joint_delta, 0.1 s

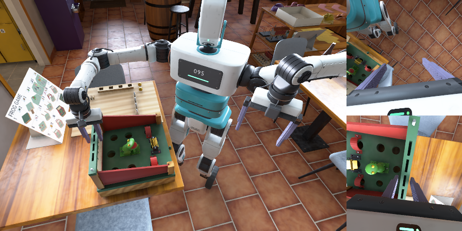R joints 89 49 -83 81 -91 96 -10, 532 -318 222, 0 0 -100, 67 -75 0, 42. L joints -6 125 36 116 -47 96 -139, 319 304 419, 0 0 -100, 0 100 0, 128. Torso joints 386. Base. Camera 826 232 939, -61 -32 -73, -48 88 2

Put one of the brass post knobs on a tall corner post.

R506499502499503507500500 B500500500
